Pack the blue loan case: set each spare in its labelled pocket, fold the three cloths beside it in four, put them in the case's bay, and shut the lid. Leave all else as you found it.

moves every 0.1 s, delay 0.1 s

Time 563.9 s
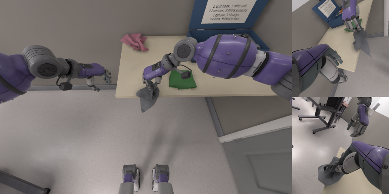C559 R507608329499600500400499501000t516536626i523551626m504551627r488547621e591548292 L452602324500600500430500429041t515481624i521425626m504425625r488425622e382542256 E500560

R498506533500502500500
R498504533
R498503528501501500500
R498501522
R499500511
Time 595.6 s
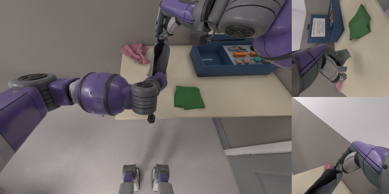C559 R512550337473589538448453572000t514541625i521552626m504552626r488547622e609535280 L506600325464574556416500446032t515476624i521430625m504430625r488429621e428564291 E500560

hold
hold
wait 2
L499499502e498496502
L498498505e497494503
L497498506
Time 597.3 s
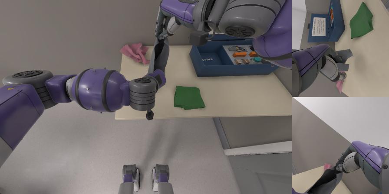C559 R512550337473589538448453572000t514541625i521552626m504552626r488547622e609535280 L505599327464574556416500446023t515471624i521433625m504434625r488434621e427562292 E500560

Li500504500m500504500r500505500
Lt500496500i500505500m500504500r500505500
Lt499496500i500505500m500504500r500505500
Lt499496500i500505500m500504500r500505500
Lt500496500i500505500m500504500r500505500
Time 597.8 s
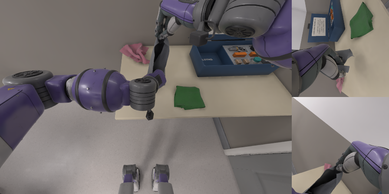C559 R512550337473589538448453572000t514541625i521552626m504552626r488547622e609535280 L505599327464574556416500446011t515466624i521440625m504439625r488441622e427562292 E500560

Lt500495500i500505500m500504500r500505500
Lt500495500i500505500m500504500r500505500
Lt500495500i500505500m500505500r500505500
Lt500495500i500505500m500505500r500505500
Lt500494499i500506499m500505500r500505500
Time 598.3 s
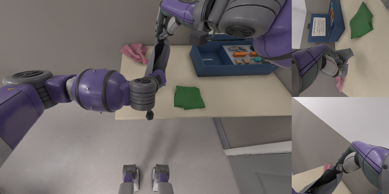C559 R512550337473589538448454572000t514541625i521552626m504552626r488547622e609535280 L505599327464574556416500446001t515461625i521446626m504446625r487449622e427562292 E500560

Lt500492499i500508498m500505500r500504500
Lt500497499m500506500
Lt500495498i499504499m500503499
Lt500486495i499509497m501504497
Lt501479493i498511496m501505497
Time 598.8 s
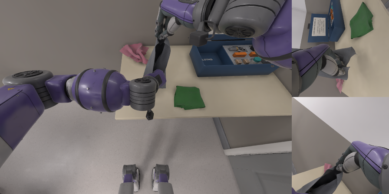C559 R512550337473589538448454572000t514541625i521552626m504552626r488547622e609535280 L505599327464574556416500446000t515463626i521448626m504449626r487452622e427562292 E500560

Lt502475492i498513495m501506497
hold
Li499514495
Lt502476491
hold
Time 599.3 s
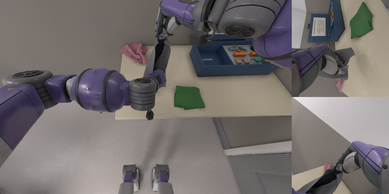C559 R512550337473589538448454572000t514541625i521552626m504552626r488547622e609535280 L505599327464574556416500446000t515462626i520447626m504448626r487452622e427562292 E500560

hold
hold
hold
hold
hold
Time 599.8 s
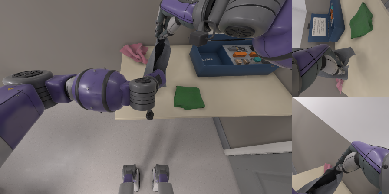C559 R512550337473589538448454572000t514541625i521552626m504552626r488547622e609535280 L505599327464574556416500446000t515462626i520447626m504448626r487452622e427562292 E500560

hold
hold
hold
hold
hold
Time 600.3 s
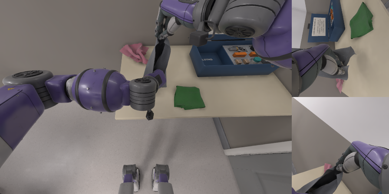C559 R512550337473589538448454572000t514541625i521552626m504552626r488547622e609535280 L505599327464574556416500446000t515462626i520447626m504448626r487452622e427562292 E500560

hold
hold
hold
hold
hold
R502502500500502500500 L496498501499500499500
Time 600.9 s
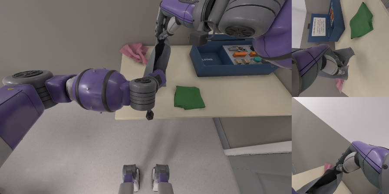C559 R512550337473589538448454572000t514541625i521552626m504552626r488547622e609535280 L505599327464574556416500446000t515462626i520447626m504448626r487452622e427562292 E500560

R505505500500503500500 L492496502497499497500
R508507500499504499500e504499496 L488493503495499495500
R510508500498505499500e503498496 L484492503493499494500
R511508499498506499500 L482491504492498494500
R511509499498506499500 L481490504492498493500
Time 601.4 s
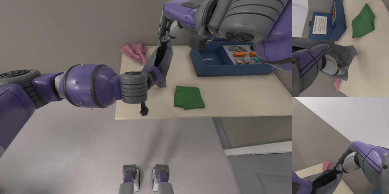C559 R516553337476589538453455576000t514541625i521552626m504552626r488547622e610535278 L499596328469581549417501445000t515462626i520447626m504448626r487453622e418559289 E500560

R511508500499506499500 L480489505492498493500
R510508499498507499500 L481489505492498493500
R510509499498507498500 L482488505491498492500r501503498
R510511499498507498500 L481487505491498492500
R510511500498507499500 L482487506491498492500
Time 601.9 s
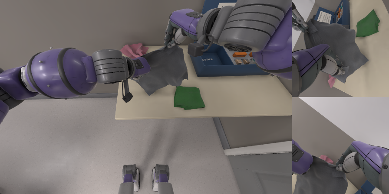C559 R521558337482591537462459583000t515541625i521552626m504552626r488547622e611537277 L490590330479591535419504442000t514462626i520448626m504449626r487451622e406552284 E500560

R510512500498507499500 L481486507491497492500r500503499
R509512499498508498500 L482485508491496491500
R508513499498508498500 L482486508491496491500
R507515499498508498500 L482485509490495490500e484486489
R503515498498507499500 L486483507491496489500
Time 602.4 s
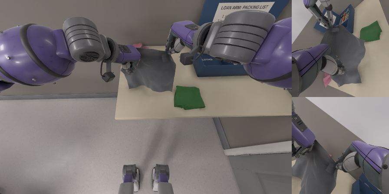C559 R525566336488593536472463588000t516547623i521555627m504548624r488547622e610541277 L483582332491597520421505439000t514462626i520448626m504447626r487452622e398545280 E500560

R500516498498507499500 L491482506492498490500r501502499
R500516498498507499500 L493483506493498491500
R500513499498505499500t500506498i499490497m500500499r500503500 L494486506494499493500
R500509499499503499500 L496490504495499496500
R500505499500502500500t500506498r500503500e497499503 L498494502
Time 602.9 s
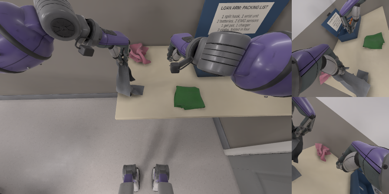C559 R525573335494594533482466592000t516546624i521555627m504548624r488549622e607545279 L479574335506600507424509436000t514462626i520448626m504447626r488454620e395542278 E500560

Rt499502499i500493498m500501501e499498502 L500498500499500499500
R500499500500500500500t499499499i500496498m500502501
hold
hold
Rt499504499i500497499m500499500
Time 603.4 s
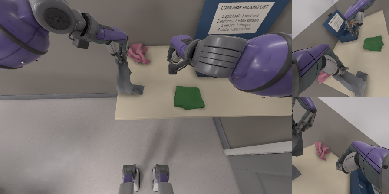C559 R525573335494594534483466592000t515541624i521551626m504550625r488551622e607544280 L479573335507600505424509435000t514462626i520448626m504447626r488454620e395542278 E500560

Rm500499500
hold
Rt500504499i500499500
hold
Rt500503499
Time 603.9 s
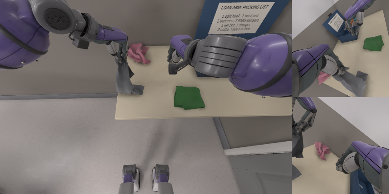C559 R525574335494594533483466592000t515541624i521551626m504549625r488551622e607544280 L479573335507600505424509435000t514462626i520448626m504447626r488454620e395542278 E500560

Ri500498499
hold
hold
hold
Rm500501500
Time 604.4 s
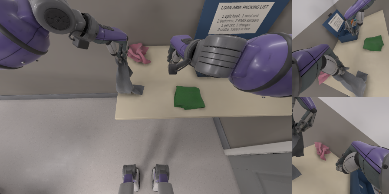C559 R525574335494594533483466592000t515541624i522550626m504549625r488551622e607544280 L479573335507600505424509435000t514462626i520448626m504447626r488454620e395542278 E500560

hold
Ri500501500
Rm500499500
Rm500499500
hold
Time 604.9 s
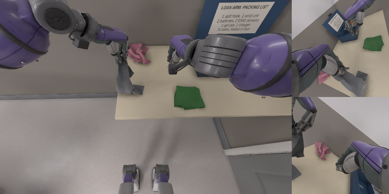C559 R525574335494594533483466592000t515541624i521550626m504550625r488551622e607544280 L479573335507600505424509435000t514462626i520448626m504447626r488454620e395542278 E500560

hold
hold
hold
hold
Rt499503499
hold
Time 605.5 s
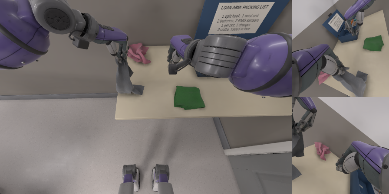C559 R525574335494594533483466592000t515541624i521550626m504550625r488551622e607544280 L479573335507600505424509435000t514462626i520448626m504447626r488454620e395542278 E500560

hold
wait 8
R502502499498501502500t500502499m500501500r500501500 L501498501501500500500
R504504499496502504500t500496499i501507501m500506500r499506500 L502495501501500499500
R506507498494502507500t500486500i502517502m500518503r500514501 L503492501502500498500
R508508497492503509500t500480500i502521501m500520501r500517500 L504490502502500498500
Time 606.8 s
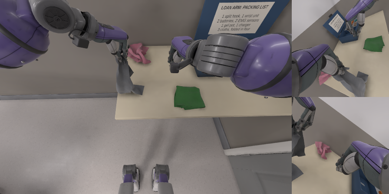C559 R526575334489595528486470594004t514537624i522555627m504556626r487557622e608544277 L479571335508599507424511435000t514462626i520448626m504447626r488454620e395541278 E500560

R510509496491503510500i500518499m500514499r501511499 L505488503502500498500
R511510496490503510500t500491499m500507498r500509499 L506488503502500497500
R511510497490503511500t500498500i498504499 L506488502503500497500
R510510497490504511500 L506488502503500497500
R510510497490504511500i499499499 L506488502502500497500
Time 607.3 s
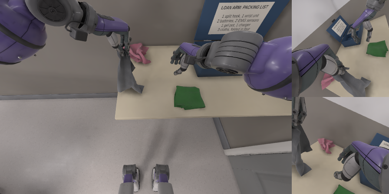C559 R531581332472595512497486599036t514521624i521573626m504571625r487572621e614543269 L483564337513598512425517436000t514462626i520448626m504447626r488454620e396540279 E500560

R510511497490503511500i500499500 L506489502502500497500
R511511497492503512500t500501500 L506489502503500497500
R511511498494504512500i500499500 L507489502503500497500
R511511497497504513500 L508489501502500497500e502495503
R510512497500504514500 L508489501502500497500
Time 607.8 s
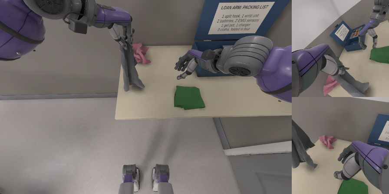C559 R536586330452588503505499600034t515522624i521571625m504571625r487572621e620542260 L486558338518597516426524437000t514462626i520448626m504447626r488454620e397539281 E500560

R510512497501504514500 L508490501503500497500
R510512497502504514500 L508491502503500497500
R511512497502504515500 L509490502502500497500
R511512497502504515500 L509489502502500497500
R510512498502504514500 L509490501503500497500
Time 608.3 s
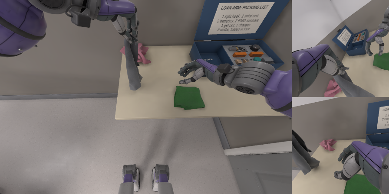C559 R541592329431572509512499599034t515522624i521571625m504571625r487572621e624542249 L491553339524595520428531438000t514462626i520448626m504448626r488454620e399539283 E500560

R509512498502504514500 L509491501503500497500
R509512498502504514500 L509491501502500497500
R508510498501504513500 L509492502502500498500
R506508498501503510500 L508494501502500498500
R505507499501502507500 L505496500
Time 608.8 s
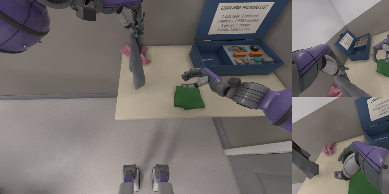C559 R544597328417553516519500598034t515522624i521571625m504571625r487572621e624547242 L496549340528593524429537440000t514462626i520448626m504448626r488454620e401539285 E500560

R502504500500501504500 L502498500
R500501500
hold
hold
hold
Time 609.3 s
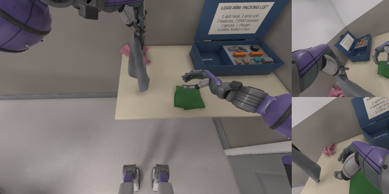C559 R545598328415550517520501598034t515522624i521571625m504571625r487572621e624549241 L497548340528593524429537440000t514462626i520448626m504448626r488454620e402539285 E500560

hold
hold
hold
hold
hold
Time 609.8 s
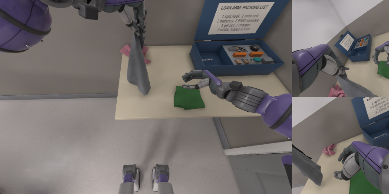C559 R545598328415550517520501598034t515522624i521571625m504571625r487572621e624549241 L497548340528593524429537440000t514462626i520448626m504448626r488454620e401539285 E500560

hold
hold
hold
hold
hold
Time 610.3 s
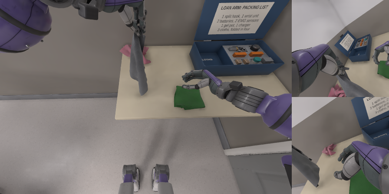C559 R545598328415550517520501598034t515522624i521571625m504571625r487572621e624549241 L497548340528593524429537440000t514462626i520448626m504448626r488454620e401539285 E500560

hold
hold
hold
hold
hold
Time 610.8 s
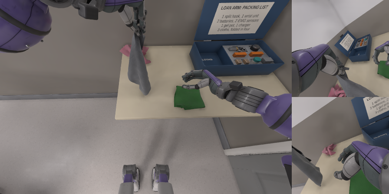C559 R545598328415550517520501598034t515522624i521571625m504571625r487572621e624549241 L497548340528593524429537440000t514462626i520448626m504448626r488454620e401539285 E500560

hold
hold
hold
hold
hold
